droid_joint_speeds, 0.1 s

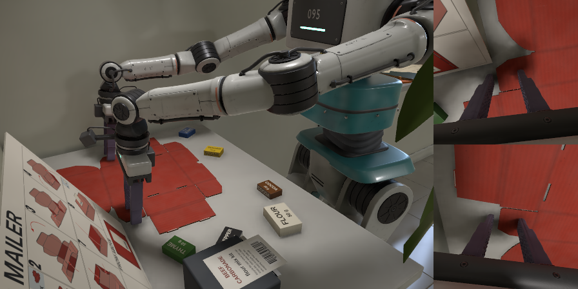R joints 63 17 -39 34 -133 79 -4, 665 -273 816, 17 11 -98, -17 98 8, 46. L joints 76 5 -92 43 -99 71 -131, 616 56 816, 12 -7 -99, 14 -99 8, 46. Torso joints 383. Base. Camera 604 661 1256, -28 -86 -43, -95 32 -2

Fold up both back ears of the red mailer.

[-0.11, 0.10, -0.02, 0.51, -0.02, 0.21, 0.29, 0.64, 0.08, 0.04, 0.00, 0.20, -0.01, 0.07, 0.16, 0.64, 0.000, 0.000, 0.000, 0.00]
